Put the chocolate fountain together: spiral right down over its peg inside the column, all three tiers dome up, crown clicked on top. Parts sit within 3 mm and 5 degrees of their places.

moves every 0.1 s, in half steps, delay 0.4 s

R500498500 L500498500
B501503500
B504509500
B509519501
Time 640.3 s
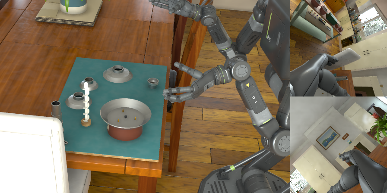C534 R532695710426489434438472573096t515488623i521606624m504606625r487607622l472604602e625770748 L537709588406501534531459586096t515512623i521394624m504394625r487393622l472396602e635761579

B513529501
B517539502
B520547502
B523554502
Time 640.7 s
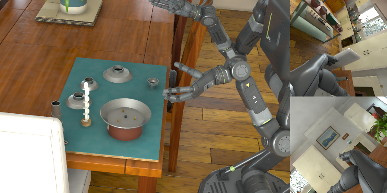C534 R531695708426488434438472573096t515488623i521606624m504606625r487607622l472604602e624770744 L537708586406501534531460586096t515512623i521394624m504394625r487393622l472396602e634761575

B526559502
B527561503
B528564503
B528564502
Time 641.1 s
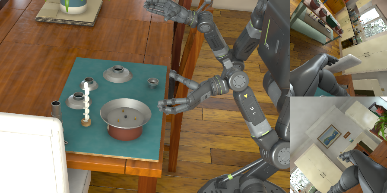C534 R524695687427489433438472573096t515488623i521606624m504606625r487607622l472604602e617770724 L531709564406501533530460586096t515512623i521394624m504394625r487393622l472396602e629761555

L502498502 B528564502
B526560503
B525557503
B522551502
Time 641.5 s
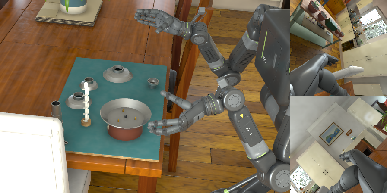C534 R515695658427489433437472573096t515488623i521606624m504606625r487607622l472604602e608770696 L522709536405501532529460587096t515512623i521394624m504394625r487393622l472396602e620761528

B519544501
B516536501
B512527501
B507517501
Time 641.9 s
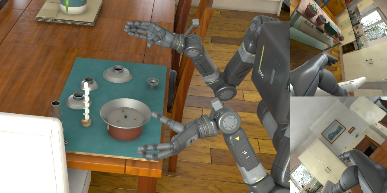C534 R507695632428489432437472572096t515488623i521606624m504606625r487607622l472604602e600770671 L515709510405501532529459587096t515512623i521394624m504394625r487393622l472396602e614761503

hold
R505498507
hold
hold
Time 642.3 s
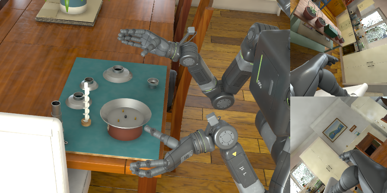C534 R503695619428489432436472572096t515488623i521606624m504606625r487607622l472604602e597770659 L512709497405501532529459587096t515512623i521394624m504394625r487393622l472396602e610761490

hold
hold
hold
hold
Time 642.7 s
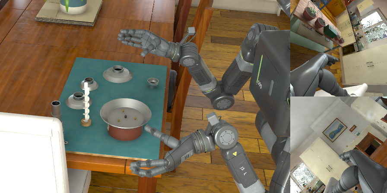C534 R504695620428489432437472572096t515488623i521606624m504606625r487607622l472604602e597770659 L512709498405500532529460587096t515512623i521394624m504394625r487393622l472396602e610761490

hold
hold
Ri499500500m500493500r500499500
Ri497500500m500467494r500480501l501492504
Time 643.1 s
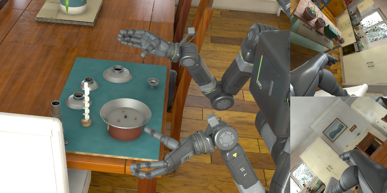C534 R504695619428489432436472572096t515488623i521606624m504606625r487607622l472604602e596770659 L512709497405501532529459587096t515512623i521394624m504394625r487393622l472396602e610761490

Ri495500500m501445473r501448487l503463506
Ri495500500m502450457r502438457l507439486
Rm502473461r502459447l506447460
Rl504474456
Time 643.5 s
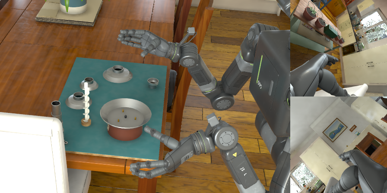C534 R504695619428489432436472572096t515488623i520606624m504594625r487601622l472603603e596770659 L512709497405501531529459587096t515512623i521394624m504394625r487393622l472396602e610761490

Rm500498493r501499488l500496474
Rm500499495r500500498l500500492
Rr500500498l501500498
Rr500501497l500501497
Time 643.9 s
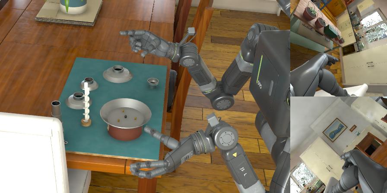C534 R504695619428489432437472572072t515488623i515605624m506544580r490540571l479538571e596770659 L512709497405501532529459587096t515512623i521394624m504394625r487393622l472396602e610761490

Rm500500499r500500498l500501497
R494498501t500504501i500496501r500500498l500500497
R478500497503502497500i500492502m500500499
R458504495504504491500t500501500i500497501
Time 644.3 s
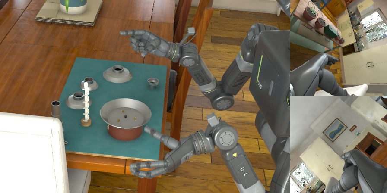C534 R504695619428489432437472572072t515488623i515605624m506543575r490540568l479539562e596770659 L512709497405501532529459587096t515512623i521394624m504394625r487393622l472396602e610761490

R434514491508510483500t500502500
R418526490511514478500e438478474
R414538489514516473500t500501501e439476470
R420546490513518468500e442474476
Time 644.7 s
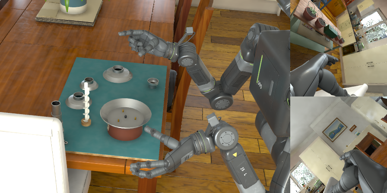C534 R500696619427492433437472572065t515491624i515600625m506543574r490540566l478539560e593769658 L512709497405501531529459587096t515512623i521394624m504394625r487393622l472396602e610761490

R428550490514518466500e443470489
R438552492512520466500e447470490
R442554493512520466500e449466490
R446554492510518465500e449464490
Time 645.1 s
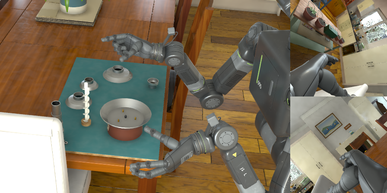C534 R483703617420511440440477576065t515492624i515601625m506543574r490540566l478539560e581764652 L512709497405501531529459587096t515512623i521394624m504394625r487393622l472396602e610761490

R448554492510518465500e450464485
R448558492508518465500e450460485
R448560492508520465500e451456483
R446564492506520464500e447448488
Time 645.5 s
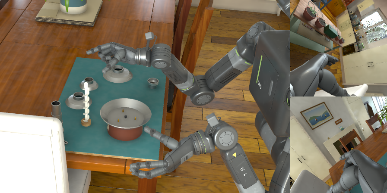C534 R471715615419534453446484582065t515492624i515601625m506543574r490540566l478539560e571758651 L512709497405501531529459587096t515512623i521394624m504394625r487393622l472396602e610761490

R445570491504518464500e446442492
R444574493504518466500e451444481
R446576496503516470500e463454463
R455570492501512476500e473466455
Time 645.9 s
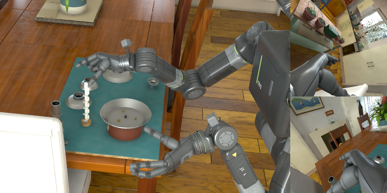C534 R460728614424555465454492588065t515492624i515601625m506543574r490540566l478539560e561749648 L512709497405501531529459587096t515512623i521394624m504394625r487393622l472396602e610761490

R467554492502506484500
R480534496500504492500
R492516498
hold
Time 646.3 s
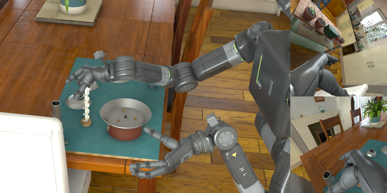C534 R450744613434570474463499593065t515492624i515601625m506543574r490540566l478539560e553740642 L512709497405501531528459587096t515512623i521394624m504394625r487393622l472396602e610761490

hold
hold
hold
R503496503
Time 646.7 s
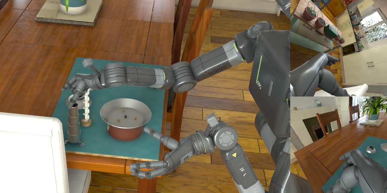C534 R447749612436573475465500594065t515492624i515601625m506543574r490540566l478539560e552738639 L512709497405501532529459587096t515512623i521394624m504394625r487393622l472396602e610761490

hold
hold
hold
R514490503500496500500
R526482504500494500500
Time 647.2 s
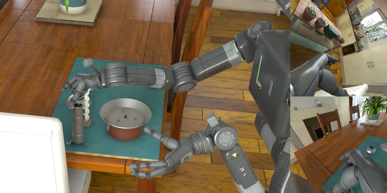C534 R447749612436573475465500594065t515492624i515601625m506543574r490540566l478539560e552738639 L512709497405501532529459587096t515512623i521394624m504394625r487393622l472396602e610761490

R543478508500486500500
R555478510500478498500
R563484512502474498500
R563490510502472498500
R554504508500478498500e530524550
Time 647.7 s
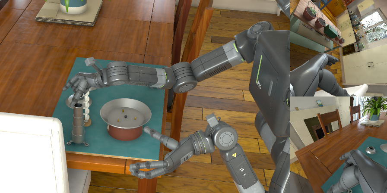C534 R450747612437573474462500592065t515492624i515601625m506543574r490540566l478539560e554741642 L512709497405501532529459587096t515512623i521394624m504394625r487393622l472396602e610761490

R540512505500484498500
R518518500500490498500
R505520497
R498512498
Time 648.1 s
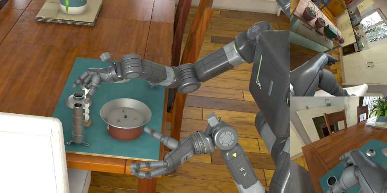C534 R462744614443574464446500584065t515492624i515601625m506543574r490540566l478539560e560748653 L512709497405501532529459587096t515512623i521394624m504394625r487393622l472396602e610761490

hold
hold
R502498500
hold
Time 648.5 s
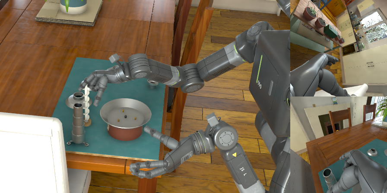C534 R466748614446574461441500581065t515492624i515601625m506543574r490540566l478539560e563749655 L512709497405501532529459587096t515512623i521394624m504394625r487393622l472396602e610761490

R497502497t500506500i500493500
R488510491t500511500i500487500
R479526485t500511500i500488500
R472542479t500510500i500488500
R472550479t500512500i500487500
R479550483t500512500i500488500
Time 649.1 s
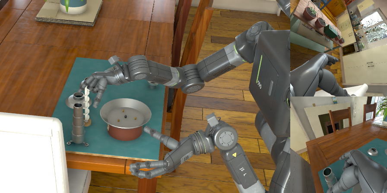C534 R465749613446574461442500581059t515496625i515596625m506543574r490540566l478539560e562749654 L512709497405501532529459587096t515512623i521394624m504394625r487393622l472396602e610761490

R488546489t500510500i500488500
R495540495t500509500i500488500
R498530500t500509500i500488500
R500524500t500509500i499500500
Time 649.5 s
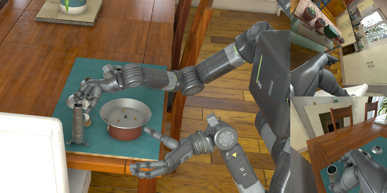C534 R460758609446574461441500581036t515510625i515580625m506543574r490540566l478539560e562750650 L512709497405501531529459587096t515512623i521394624m504394625r487393622l472396602e610761490

R502516500t500502499i500496499
Rt501510498i502488497m500500498r500500498l500501498
R502500502t500515496i503479494m500500497r500500497l501500497
Rt501518496i503479494m500500497r500500497l501501497
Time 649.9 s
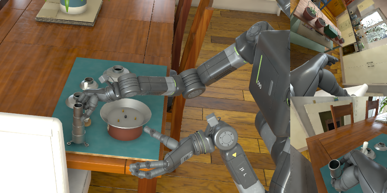C534 R458765608446574461441500581022t515519625i515569626m506543574r490540566l478539560e563751648 L512709497405501532529459587096t515512623i521394624m504394625r487393622l472396602e610761490

Rt501521495i503478493m500500497r500500497l501501497
Ri503479494m500500497r500500497
Rm500500497r500500497l500500498
Rm500500497r500500497l500500498
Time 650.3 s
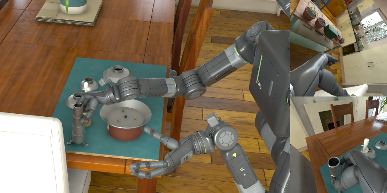C534 R458767608446574461441500581020t516520624i515568625m506543572r490540564l479539557e563752648 L512709497405501532529459587096t515512623i521394624m504394625r487393622l472396602e610761490

R502492500e496496507
R502484502m500500497r500501497l500501498
R502468502500498500500
R503450503500496502500
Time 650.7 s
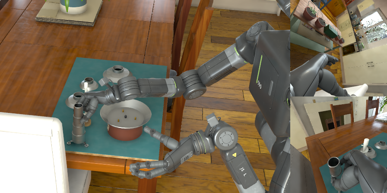C534 R458767608446574461442500581020t516520624i516568626m506543568r490540560l479540554e563752648 L512709497405501532529459587096t515512623i521394624m504394625r487393622l472396602e610761490

R509430506500494502500m500501498r500501499l500501499
R516416510500492500500
R525404516500488500500e487478530
R538402521500484500500m500501499r499501499e491480541
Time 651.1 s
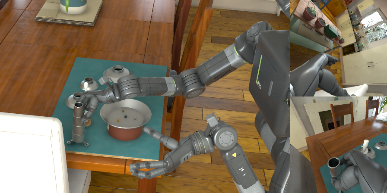C534 R458764608446575461441500581020t515520624i516568626m506544565r490541557l478541552e562750649 L512709497405501532529459587096t515512623i521394624m504394625r487393622l472396602e610761490

R555410531500482500500e502486554
R570424536500482500500e513496558
R584444544500482500500e530504568
R593464550500480500500
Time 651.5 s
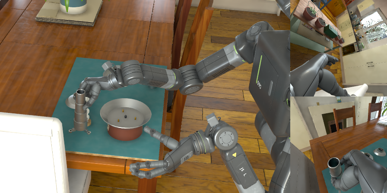C534 R462748609449574457436500577021t514520624i516568626m506545563r490542557l478542551e560747655 L512709497405501532529459587096t515512623i521394624m504394625r487393622l472396602e610761490

R597488553500480500500
R595506550500482500500
R586522544500486500500
R574528537498488500500t504521495
